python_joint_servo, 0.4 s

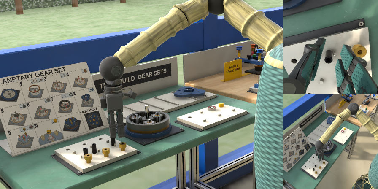R joints 123 17 53 99 -60 -63 20, 722 37 74, 0 0 -100, -70 71 0, 31. Torso joints 559. Camera -224 1076 615, 59 -75 -28, -79 -61 -6
arm.servo_j([2.139, 0.289, 0.926, 1.734, -1.045, -1.091, 0.354])
arm.gripper.move(0.031)
torso.move(0.559)

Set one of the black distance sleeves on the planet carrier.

arm.servo_j([2.123, 0.291, 0.927, 1.739, -1.064, -1.084, 0.364])
